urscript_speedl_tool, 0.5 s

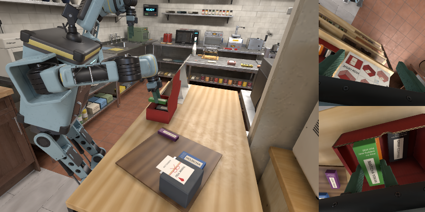R 9 448 928, 25 96 -9, 31 1 95, 34. L -189 130 1285, 0 100 0, -4 0 100, 110. Base. Camera 559, 2 47 88, 100 -4 0

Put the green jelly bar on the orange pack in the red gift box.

speedl(in_tool([-0.035, -0.002, 0.029, 0.00, 0.00, 0.00]), a=5) # right
rq_move(202) # right
speedl(in_tool([0.000, 0.000, 0.000, 0.00, 0.00, 0.00]), a=5) # left
rq_move(0) # left
set_base([0.000, 0.000, 0.000])
